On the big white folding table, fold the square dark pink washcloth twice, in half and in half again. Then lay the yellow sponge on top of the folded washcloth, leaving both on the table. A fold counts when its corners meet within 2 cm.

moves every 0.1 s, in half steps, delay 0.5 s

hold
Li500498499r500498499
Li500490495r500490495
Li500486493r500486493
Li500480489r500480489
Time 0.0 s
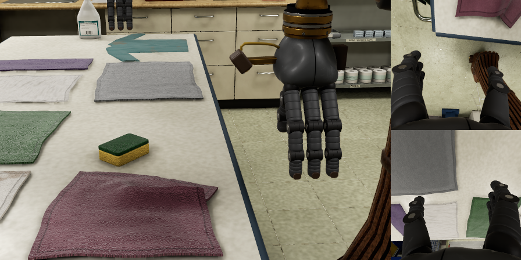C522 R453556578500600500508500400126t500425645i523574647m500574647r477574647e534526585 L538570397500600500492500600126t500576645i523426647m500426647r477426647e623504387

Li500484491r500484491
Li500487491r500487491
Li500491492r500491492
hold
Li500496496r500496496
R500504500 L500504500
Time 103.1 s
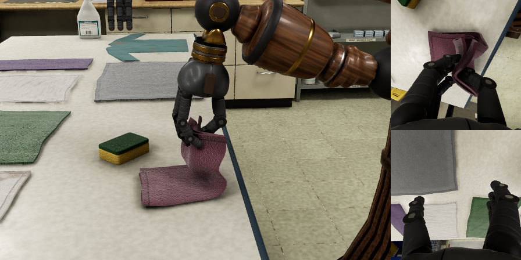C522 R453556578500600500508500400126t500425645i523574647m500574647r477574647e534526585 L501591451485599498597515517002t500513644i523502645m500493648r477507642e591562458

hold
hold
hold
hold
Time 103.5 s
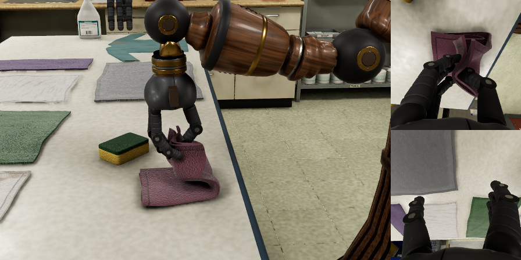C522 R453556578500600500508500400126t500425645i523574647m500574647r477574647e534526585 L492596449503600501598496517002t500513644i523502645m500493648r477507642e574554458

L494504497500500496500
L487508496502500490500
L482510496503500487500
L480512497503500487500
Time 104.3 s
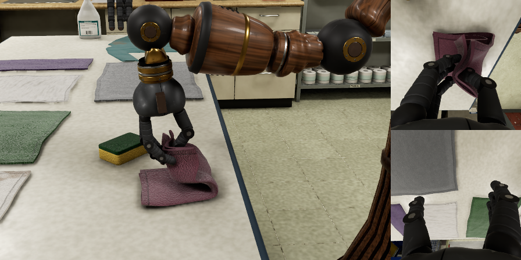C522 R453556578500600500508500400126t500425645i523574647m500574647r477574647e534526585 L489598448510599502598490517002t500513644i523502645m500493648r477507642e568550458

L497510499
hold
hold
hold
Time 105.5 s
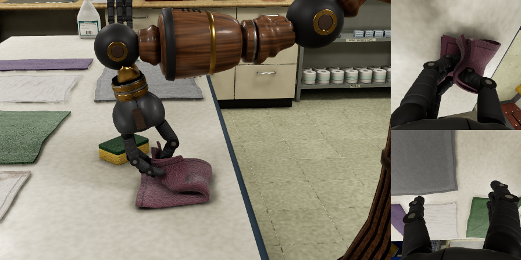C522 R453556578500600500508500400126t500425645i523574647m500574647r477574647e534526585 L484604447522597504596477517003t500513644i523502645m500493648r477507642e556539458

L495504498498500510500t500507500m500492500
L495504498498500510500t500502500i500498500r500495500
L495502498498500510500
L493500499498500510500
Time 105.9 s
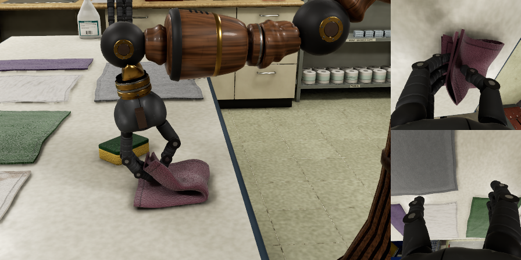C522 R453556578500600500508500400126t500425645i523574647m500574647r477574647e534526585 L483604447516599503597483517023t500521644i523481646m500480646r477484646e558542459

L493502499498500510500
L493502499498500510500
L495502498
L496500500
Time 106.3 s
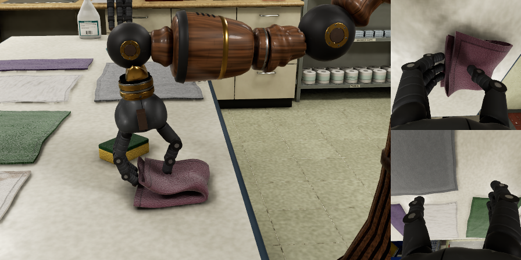C522 R453556578500600500508500400126t500425645i523574647m500574647r477574647e534526585 L482605447509600502598491517045t500532645i523470646m500470646r477470646e561544459

L496498500t500499500
L496500500
hold
hold
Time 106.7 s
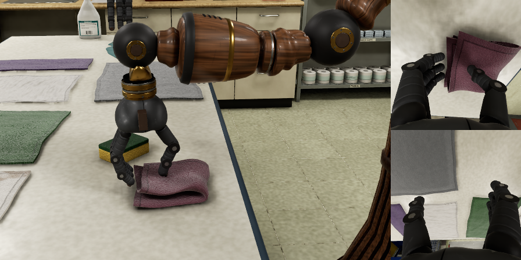C522 R453556578500600500508500400126t500425645i523574647m500574647r477574647e534526585 L480605447502600501598498517045t500532645i523470646m500470646r477470646e564547459

hold
L500482500500498500500t500495500i500504500m500504500r500505500
L500470504500496500500
L497474513501488497500i500504500m500504500
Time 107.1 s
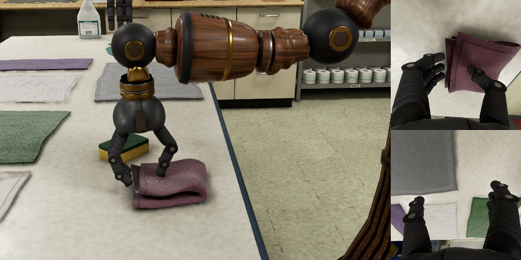C522 R453556578500600500508500400126t500425645i523574647m500574647r477574647e534526585 L479606446502600501598498517045t500532645i523470646m500470646r477470646e563546459

L494486523503478492500t500499500i500500501m500500501r500500501
L491494530503472489500t500494499i500503500m500503500r500502500
L490500532505470488500t500498500i500502500r500501500
L492504529503472489500t500495499i500503499r500503499
L494506523503478492500t500501501i500501500m500501500r500501500
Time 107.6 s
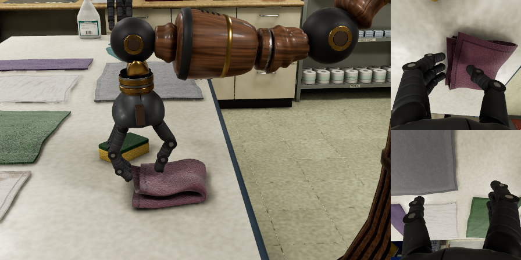C522 R453556578500600500508500400126t500425645i523574647m500574647r477574647e534526585 L479602447502600501598498519040t500529645i523472646m500472646r477473646e563546459

L497514515503486496500
L497522508502492499500
L499526503t500501500
L500522500500500500500
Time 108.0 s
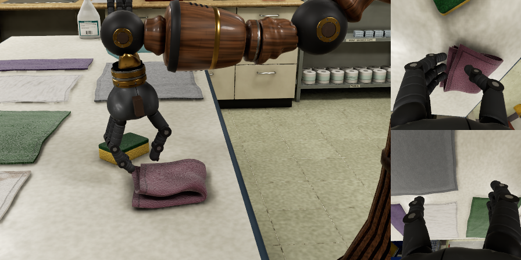C522 R453556578500600500508500400126t500425645i523574647m500574647r477574647e534526585 L477601453509600504592490537033t500525644i523475647m500474647r477475647e557541461

L502512499
hold
Lr500499500
hold
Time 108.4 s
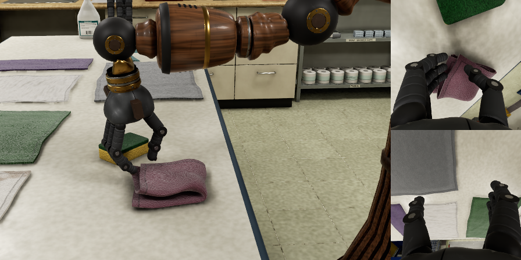C522 R453556578500600500508500400126t500425645i523574647m500574647r477574647e534526585 L476604456512599507587486548033t500526645i523476646m500475646r477476647e554538463

L500502500
L500504500497500506500r500499500
L503506501495500512500
L504506503496500509500r500498501
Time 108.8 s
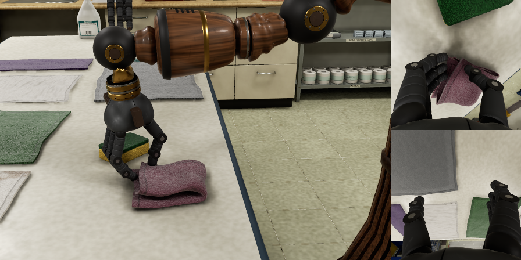C522 R453556578500600500508500400126t500425645i523574647m500574647r477574647e534526585 L476607456512599507587486548033t500526645i523476646m500475646r477476646e553538463

L503502501
Lr500498501
Lr500498501
Lt500496500i500504500m500504500r500503500
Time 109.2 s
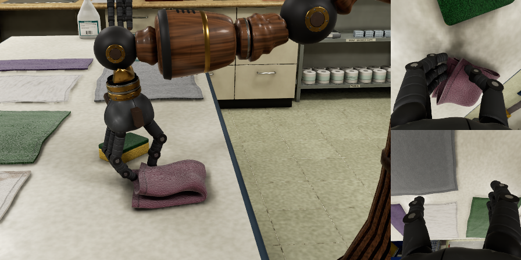C522 R453556578500600500508500400126t500425645i523574647m500574647r477574647e534526585 L476607456510599506587488548033t500526645i523476646m500475646r477477646e554539463

L499502498i500505500m500505500r500504500
L497502499501500497500r500505500
L496502497t500495500i500505500m500505500r500504500
L494502497503500496500i500505500m500505500r500504500
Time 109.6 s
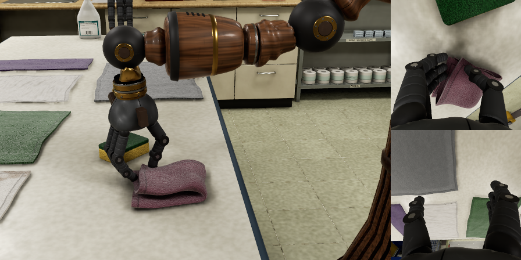C522 R453556578500600500508500400126t500425645i523574647m500574647r477574647e534526585 L476608457506600504587493548033t500526645i523476646m500475646r477476646e557542464

L494502497t500495500r500504500
L495500496503500496500t500494498i500503499m500503499r500502500
L496502497503500496500t500483493i500508497m500509497r500507498
L496502497t500475488i500513495m500514495r500512496
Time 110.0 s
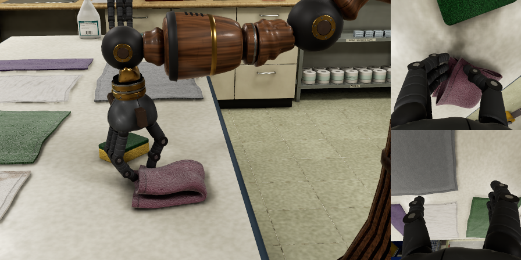C522 R453556578500600500508500400126t500425645i523574647m500574647r477574647e534526585 L476608456507600504587491548026t500523645i523480646m500479647r477480646e556540464

L499502498502500499500t500481492i500510497m500511497r500509497
Lt500490496m500506498
Lt500498500i500500501m500505499r500502500
Lt500502502i500497502m500504499r500500501
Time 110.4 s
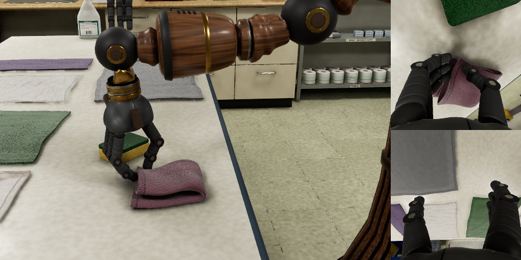C522 R453556578500600500508500400126t500425645i523574647m500574647r477574647e534526585 L475608456510599506587488548019t500519645i523484646m500483646r477484646e553537463

Lt500504503i500496503m500503500r500499502
L500500500t500504503m500502500
Lt500504503r500498501
Lt500504502i500499501
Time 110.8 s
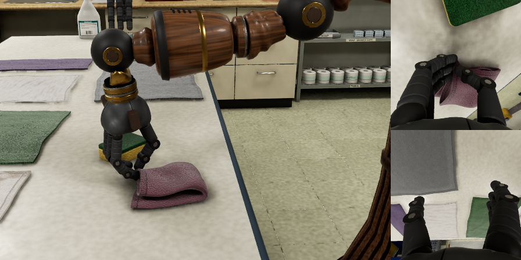C522 R453556578500600500508500400126t500425645i523574647m500574647r477574647e534526585 L474608455511599507587487548001t500506640i523494643m500487646r477490644e552536462

Lr500498501
hold
Lt500503501i500499500
hold
Lt500503502m500500501
Lr500498501
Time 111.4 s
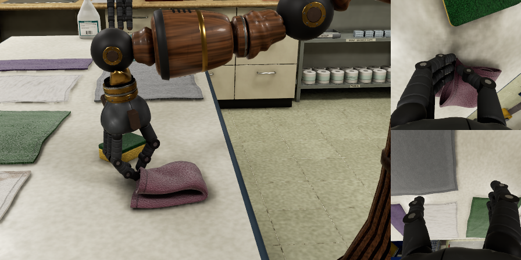C522 R453556578500600500508500400126t500425645i523574647m500574647r477574647e534526585 L474608455511599507587487548003t500510643i523490646m500489646r477490645e552536462

L500496500t500503501i500498500m500498500r500497501
L500484500t500508502i500492501m500492501r500491502
L500472500498500501500t500515501i500484501m500484500r500484501
L500460500497500506500t500518500i500482500m500482500r500482500
L500456504493500513500t500514500
L501460506490500516500r500492500
L500466504492500515500
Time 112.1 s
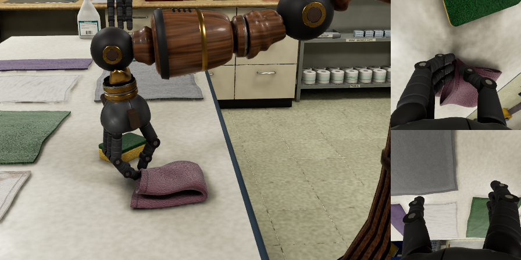C522 R453556578500600500508500400126t500425645i523574647m500574647r477574647e534526585 L474607455511599507587487548007t500513644i523489646m500488646r477489646e552536462

L501476502494500510500
L499484503497500506500
hold
hold
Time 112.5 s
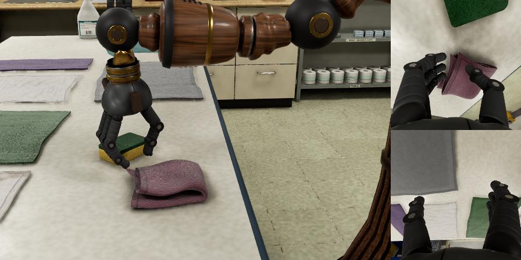C522 R453556578500600500508500400126t500425645i523574647m500574647r477574647e534526585 L474599456504600503587495548040t500529645i523472646m500471646r477472646e556540463

hold
hold
L500500504500506500500t500507500i500493500m500494500r500493500
L497500511500514500500t500515500i500485500m500485500r500485500
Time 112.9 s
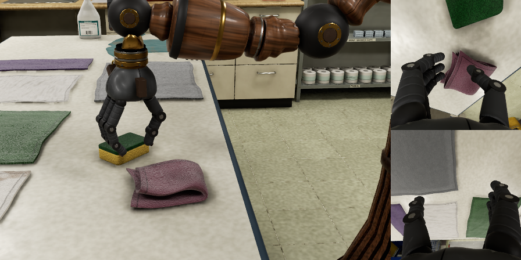C522 R453556578500600500508500400126t500425645i523574647m500574647r477574647e534526585 L473594456496600499588504548045t500532645i523470646m500469646r477470647e560545465

L494498519498524501500t500519500i500481500m500481500r500481500
L493498526498530501500
L492498529500534500500m500492500
L492498529500536500500
L492498529500536500500
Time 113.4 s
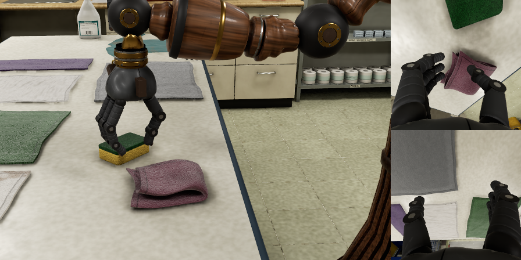C522 R453556578500600500508500400126t500425645i523574647m500574647r477574647e534526585 L473594457497600499588503547046t500533645i523469646m500469646r477469647e560545466

L493500530500536500500
L493500530500536500500
L492498529500536500500
L491498530500536500500
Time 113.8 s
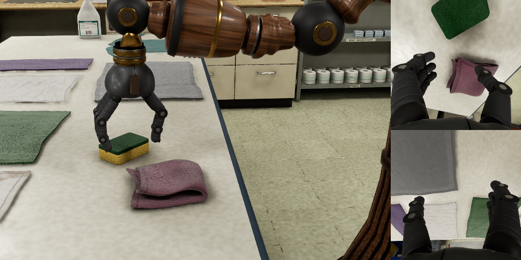C522 R453556578500600500508500400126t500425645i523574647m500574647r477574647e534526585 L472594462496600499596504527081t500549645i523451646m500451647r477451647e559544469

L491498531500536500500
L492498529501536502500
L492500529501536502500
L493500530500536500500
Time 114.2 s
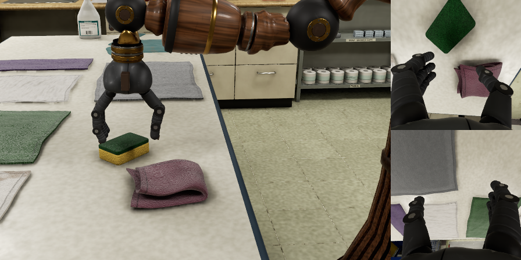C522 R453556578500600500508500400126t500425645i523574647m500574647r477574647e534526585 L470594469496600500600504496083t500551645i523450646m500450647r477450647e557542474

L493498530500536500500
L492498529500534500500
L492498524500532500500
L494498519500524500500
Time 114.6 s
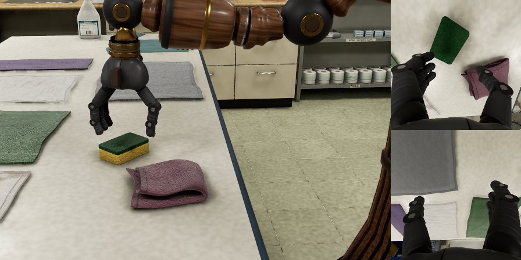C522 R453556578500600500508500400126t500425645i523574647m500574647r477574647e534526585 L468594475496600501596504472083t500551645i523450646m500450647r477450647e556541476

L497498513500514500500
L498498505500508500500
L501500502
hold
